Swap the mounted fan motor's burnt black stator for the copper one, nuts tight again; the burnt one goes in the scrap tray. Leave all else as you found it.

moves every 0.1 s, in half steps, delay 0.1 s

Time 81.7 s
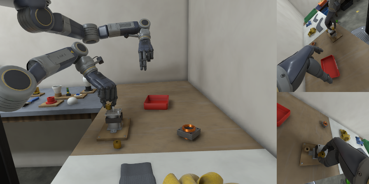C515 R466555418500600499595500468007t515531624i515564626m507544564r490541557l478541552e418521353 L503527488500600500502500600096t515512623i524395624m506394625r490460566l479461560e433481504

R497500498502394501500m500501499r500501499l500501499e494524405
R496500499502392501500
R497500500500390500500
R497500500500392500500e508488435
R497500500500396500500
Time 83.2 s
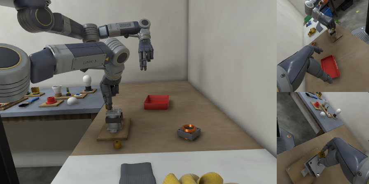C515 R466554418501600500456500590009t517530625i516563625m507545563r490542556l478542551e432508337 L503527488500600500502500600096t515512623i524395624m506394625r490460566l479461560e433481504

R494500501499502502500t500512497i502489497
R496500502499504502500t501500500i500499500r500499501
R497500500500528500500t501498500i500501500
R496502499498568499500t501498500i500503500
R494502498500594500500t501497500i500504500
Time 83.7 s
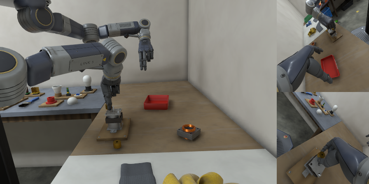C515 R466555418500600499481501598013t517527625i516565626m507545563r490542557l478542551e429512332 L503528489500600500502500600096t515512623i524395624m506394625r490460566l479461560e433481504

R494498498501600498500t500496500i500505500m500499503r500499502l500499501e448556469
R496496499501600498500m500499506r500499504l501497503
R497496500500600500500t498499499l500499504
R499498502500600500500i499500500m500500506r500499506l500499503
R500500500498604499500m500500506l500500502
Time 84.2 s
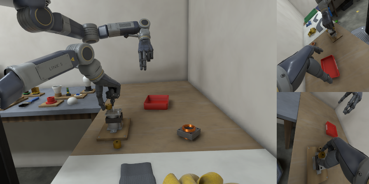C515 R466554418500600500569500572017t516524624i516569626m507543569r490540561l478540555e417524330 L503527488500600500502500600096t515512623i524395624m506394625r490460566l479461560e433481504

R498500499498608499500m500500502r500500504l500500502
R497500498498610499500m499500502r500500502l501500502
R497500498498610499500t500503500i500494499m499500502r500500502l501500504
R498498499498610499500t499504500e519470595
R497498498497602500500i500494500
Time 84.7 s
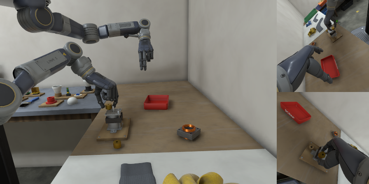C515 R466554418500600501598500478013t515526624i515566625m506543574r490540566l479539559e417523350 L503527488500600500502500600096t515512623i524395624m506394625r490460566l479461560e433481504

R497498498497562500500t500504500i500501500
Rt500504500i500501500
R494500498499498502500t500504500
R494498498500492500500t500499500i500498500
R497498498500492500500t500506498i501489497m500500498r500501499l500500499
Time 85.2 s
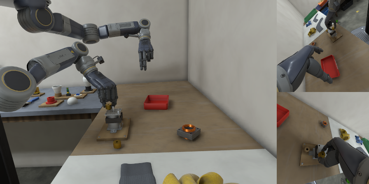C515 R466554418500600500589500455010t515530624i515567626m506543574r490540566l479539560e418521357 L503527488500600500502500600096t515512623i524395624m506394625r490460566l479461560e433481504

R498500499500484500500t501514495i502481494m500500497r500500497l500500497
R497500500500448500500t502520493i503478492m500500497
R496500499500412500500m500500497r500500497
R497498498500396500500m500500497r500500497l501501498e493520413
R497498500500394500500m500500497l501501498
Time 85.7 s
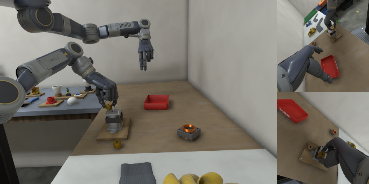C515 R466554418500600500599500512008t515531624i515564625m506544570r490540562l479540556e416525342 L503527488500600500502500600096t515512623i524395624m506394625r490460566l479461560e433481504

R497500500500394500500m500500497r500500497l501501498
R497500500502392501500m500500497r500500497l500500498
R497500500502394501500
R497500500500398500500i503481494m500500497r500501497l500500498
R497498500500400500500
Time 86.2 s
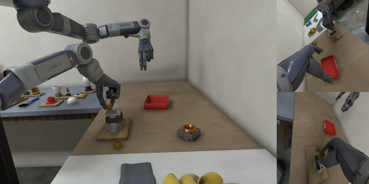C515 R466554418500600499544501590008t515530624i515563625m506544566r491540559l479540553e419522328 L503527488500600500502500600096t515512623i524395624m506394625r490460566l479461560e433481504

R497500500502400501500
R496500499500398503500t502521493m500501498r499501499l500501498
R496500499500398503500t502518494i503484494l500501499
R497498500502428501500t500508498i501492498m500500499
R496498502503474500500t500499500i500501500m500499501r501499501l500499501
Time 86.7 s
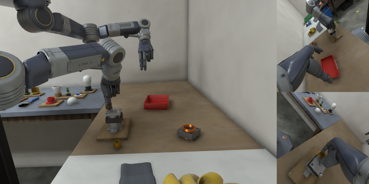C515 R466554418500600500460500592009t517529624i515563625m506545563r490542557l479541551e431509337 L503528488500600500502500600096t515512623i524395624m506394625r490460566l479461560e433481504

R496500499500528500500t499499500i500502500e490512477
R497500498498576499500t499498500i500504500
R494502498498598499500t499498500
R494498501501600498500i500502500
R496496502501598498500t500498500m500500501l501500501
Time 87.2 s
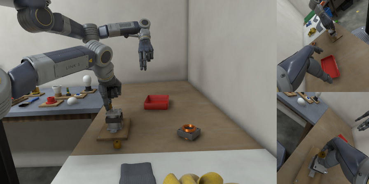C515 R466555418500600499523501597014t516526624i515567625m506544564r491540558l478540552e423518327 L503527488500600500502500600096t515512623i524395624m506394625r490460566l479461560e433481504

R497498500500598500500i500501500m500500505r499499502l500500502
R497500500500600500500t500499500i500502500m500500506r499501505l500499505
R498500499500606500500m500500503r499501505
R497500498498610499500m500500502r500500504l500500503
R497498498498610499500m500500502r500499503l500500502e507492577
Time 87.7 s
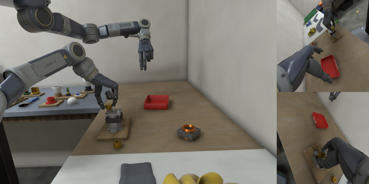C515 R466554418499600500594500535016t515525624i515569625m506543569r490541563l478540557e416526337 L503527488500600500502500600096t515512623i524395624m506394625r490460566l479461560e433481504

R498498499498610499500t500505500i500497500m500500505r500499503l501500502
R498498499498610499500l501499502
R496500499498596499500i500497500
R494498498497554500500t500501500i500497500
Rt500498500i500496500
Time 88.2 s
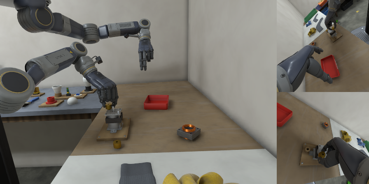C515 R466554418500600500588500452011t516529624i515567625m506543574r490540566l479539560e418520357 L503528489500600500502500600096t515512623i524395624m506394625r490460566l479461560e433481504

R495500496500502500500t500504499i500495499
R497500498500500500500t500512497i501489497m500500497r500501498l500500498
Rt501519494i502482494r500500497
Rt501519493i503481493m500500497l501500497
Rt501519493i503480493m500500497r500500497l501501497
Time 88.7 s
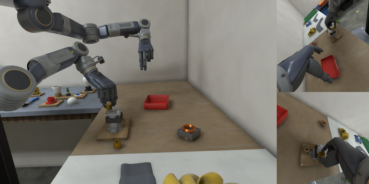C515 R466554418500600500587500452007t516532624i515565625m506543571r490540563l479539558e418520358 L503527488500600500502500600096t515512623i524395624m506394625r490460566l479461560e433481504

R498498499500496500500t501519494m500500497r500500497
R498498499500480500500m500500497r500500497l500500498
R498498499500440500500m500500497r500500497l500500498e504516444
R497500498502406501500t501515495i503484495m500500497l500500498
R497500498502394501500i503486496m500500497r500501497l500501498
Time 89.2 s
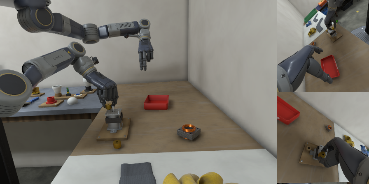C515 R466554418500600500600500491007t516531624i515564625m507543567r490540559l479540554e418523347 L503527488500600500502500600096t515512623i524395624m506394625r490460566l479461560e433481504

R497500498500392500500t501517495i503483495m500500497l500501498e493512415
R497500498500390500500t501519494i503481494m500501498
R498500499500392500500m500501498r499501499l500501499
R498500499502396501500m500501499l500501499
R498500499502398501500m500501499r499501499
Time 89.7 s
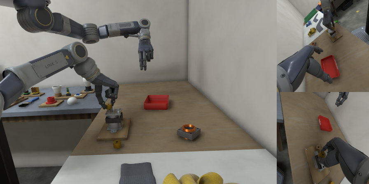C515 R466554418500600499560501580008t516531624i516563625m507544563r490541557l478541552e418523329 L503527488500600500502500600096t515512623i524395624m506394625r490460566l479461560e433481504

R501500498502400501500
R501500498502400501500
R500500500502398501500t501520493i502483494r500502499
R500500500502398501500t500518494i501484495r500501500
R499498502502430501500t500508498i501493498
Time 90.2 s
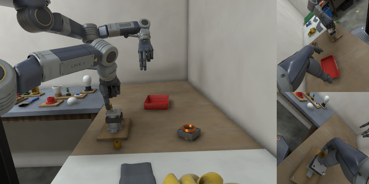C515 R466554417501600499469501595008t517531624i516563625m507545563r490543556l478542551e430510334 L503527488500600500502500600096t515512623i524395624m506394625r490460566l479461560e433481504

R499498502502476501500t499500500i501500500r500499500
R499500502500530500500t498498500i501502500r500499500e493510479
R497500500500576500500t498498500i500503500
R496500499500596500500t499498500i500503500e451558458
R496498499501600498500
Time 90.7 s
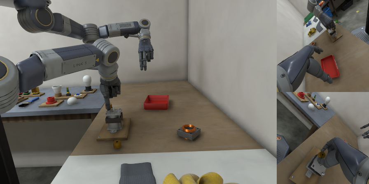C515 R466555418500600499503501600013t516527625i517566625m507545563r490541556l478542551e425516329 L503527488500600500502500600096t515512623i524395624m506394625r490460566l479461560e433481504

R497498500501600498500i500501500
R497498500500600500500t499498500m500499503r500499502l500499502
R500498500500602500500i499501500m500498507r500499504l500499503
R500500500500604500500m500498508l501497504
R498500499498608499500t499499500i499502500m500499507r500500506l501499505
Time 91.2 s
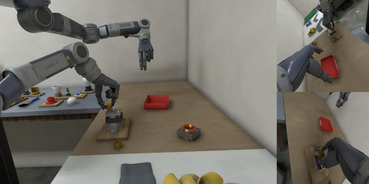C515 R466554418499600501584500554015t516525625i516568625m507543569r490540560l478540554e416526333 L503527488500600500502500600096t515512623i524395624m506394625r490460566l479461560e433481504

R497500498498610499500i499501500m500500505r500500505
R497500498498610499500t499506500i499497500m500501504r500500505l500500504
R498500499497610500500
R496498499497596500500t500506500i500496500
R496498499497554500500t500501500i500496500
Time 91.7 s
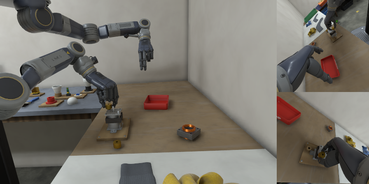C515 R466554418500600501591500458011t514529625i515566625m507544574r490540566l478539559e417522356 L503527488500600500502500600096t515512623i524395624m506394625r490460566l479461560e433481504

R497498498497514500500t501502499i500499500
R495500496498496499500t501510497i501491497m500500498r500500499l501500499
R495500496500492500500t502517495i503485495m500500497r500500497l501500497
R497498498500492500500t502519494i503482494
R498498499500478500500t501520493i503481494m500500497r500500497e505502481
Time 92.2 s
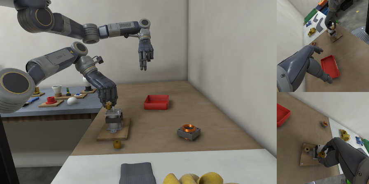C515 R466554418500600500590500456008t516531624i516565625m507544572r490540563l479539557e417521357 L503527488500600500502500600096t515512623i524395624m506394625r490460566l479461560e433481504

R498498499500440500500m500500497r500500497l501501497
R497498498500408500500t501517495i502484495m500500497
R497500498500396500500t501519494i502483494m500500497r500500497e492520414
R498500499500394500500t501520493i502481493m500500497r500501497l500500498
R497500500500392503500m500500497l500500498
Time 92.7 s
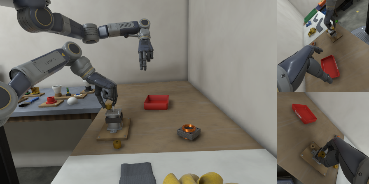C515 R466554418500600499594500535008t516531624i515564625m507544567r490540559l479540554e415526337 L503527488500600500502500600096t515512623i524395624m506394625r490460566l479461560e433481504

R497500500502392501500m500500497r500501497
R498500499502396501500m500500497l500501498
R498498499502398501500
R500500500502398501500m500501498r499501499
R499500502500398500500
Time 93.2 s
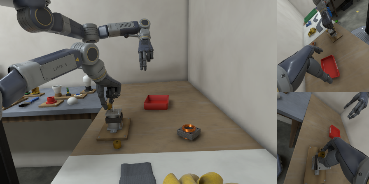C515 R466554417500600499522501598008t516531624i515564624m507544563r490541557l479541551e422519328 L503527488500600500502500600096t515512623i524395624m506394625r490460566l479461560e433481504

R497500500500396500500
R497500500502400501500t499516495i502486496l500501500
R498498503502440501500t500505499i501495499l500501500
R496498502502490501500t500499500i500501500l500499500
R496500499500544500500t499499500i500503500l500499500e484522469
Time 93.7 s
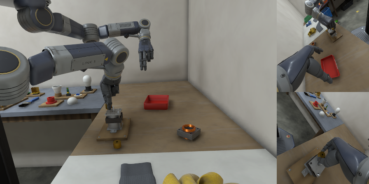C515 R466554418500600500460500592011t518528625i515564625m507545563r490542556l478542551e430510337 L503528488500600500502500600096t515512623i524395624m506394625r490460566l479461560e433481504

R496502499498586499500t499498499i500504500
R496500499500600500500
R496498499500600500500
R497498500500598500500t500498500m500499503r500500502l501500501
R497498500501598498500t499498500m500499506r501497503l501498503
